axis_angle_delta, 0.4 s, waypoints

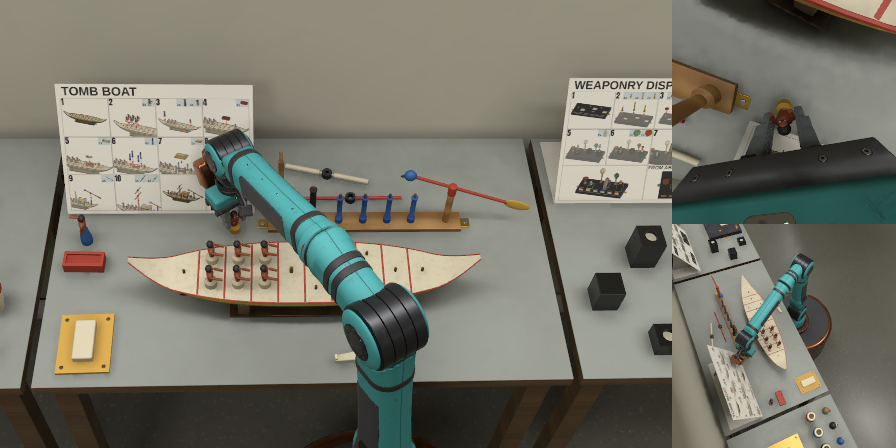R 633 210 43, 0 0 -100, -42 91 0, 29. Camera -588 331 1696, 57 -17 -81, -22 -97 5

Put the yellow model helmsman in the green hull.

position: 0.0 0.0 1.1; rotation: 0.10 -0.28 -0.96 1.3; gripper: 0.0
